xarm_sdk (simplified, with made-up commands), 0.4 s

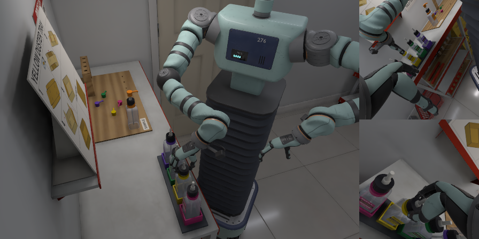R 527 -50 171, 0 0 -100, 61 -79 0, 32, tips 13 16 105, 19 61 106, 3 60 105. L 337 211 182, 0 0 -100, -50 87 0, 81, tips 13 10 103, 18 -89 104, 3 -90 105. Base. Camera 1042 192 879, -68 -34 -65, -46 89 1
right.set_servo_cartesian([526.8, -50.5, 171.5, 180.0, 0.2, 37.6])
right.set_gripper_position(337)
right.move_thumb(12.9, 16.1, 104.6)
right.move_index(18.6, 61.2, 105.6)
right.move_middle(3.4, 60.1, 105.4)
left.set_servo_cartesian([337.3, 211.5, 182.2, 179.9, 0.1, -150.1])
left.set_gripper_position(850)
left.move_thumb(12.7, 10.3, 103.3)
left.move_index(17.8, -89.0, 104.3)
left.move_middle(3.5, -89.5, 105.2)
base.move(0.0, 0.0, 0.0)

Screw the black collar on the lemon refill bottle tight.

right.set_servo_cartesian([526.7, -50.5, 171.5, 180.1, -0.1, 69.7])
right.set_gripper_position(441)
right.move_thumb(12.9, 11.8, 104.6)
right.move_index(18.4, 66.8, 105.6)
right.move_middle(3.4, 66.0, 105.2)
left.set_servo_cartesian([337.4, 211.2, 182.2, 179.9, 0.2, -150.1])
